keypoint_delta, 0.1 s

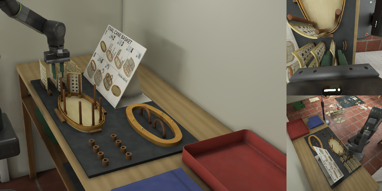R -375 722 1666, 0 100 0, -89 0 -46, 24. Base. Camera 824, 2 44 90, 100 -4 0

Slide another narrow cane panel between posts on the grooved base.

R499500500479501488522501510 B500500500
